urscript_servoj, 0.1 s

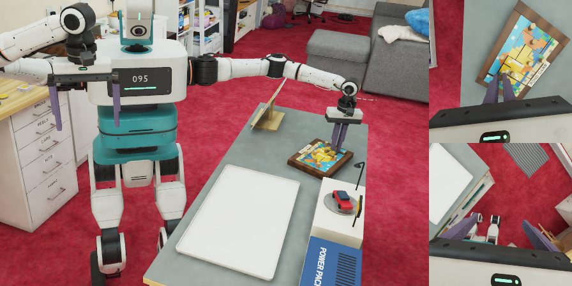R joints 118 34 -78 92 -64 115 -114, 409 -162 347, 0 0 -100, 0 -100 0, 128. L joints 101 107 -102 62 -92 87 119, 182 768 52, 0 0 -100, -28 -96 0, 11. Torso joints 299. Base. Camera 1351 -136 825, -82 28 -50, 28 96 7
servoj([2.0535, 0.5994, -1.3659, 1.6089, -1.1142, 2.0061, -1.9869]) # right
rq_move(0) # right
servoj([1.7557, 1.8625, -1.7770, 1.0804, -1.6025, 1.5188, 2.0786]) # left
rq_move(232) # left
set_torso([0.299])
set_base([0.000, 0.000, 0.0000])

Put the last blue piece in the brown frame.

servoj([1.7535, 1.8590, -1.7912, 1.0770, -1.5937, 1.5049, 2.0786]) # left
rq_move(255) # left
set_base([0.000, 0.000, 0.0001])
